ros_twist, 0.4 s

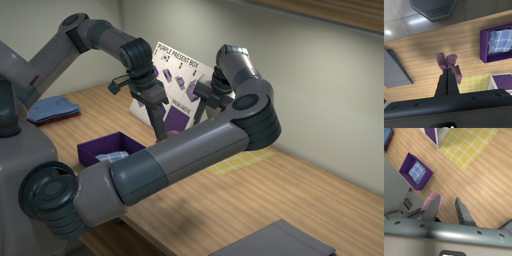R 605 -31 1020, -6 41 -91, 49 -78 -39, 46. L 494 21 1022, 24 -2 -97, 7 100 0, 2. Base. Camera -381 -1306 1754, 54 73 -41, 79 -61 -3

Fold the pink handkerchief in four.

right_twist: {linear: {x: 0.019, y: -0.048, z: 0.021}, angular: {x: 0.44, y: -0.21, z: 0.44}}
right_gripper: {position: 0.046}
left_twist: {linear: {x: 0.001, y: 0.002, z: 0.063}, angular: {x: 0.00, y: 0.00, z: -0.26}}
left_gripper: {position: 0.000}
cmd_vel: {linear: {x: 0.000, y: 0.000}, angular: {z: 0.000}}
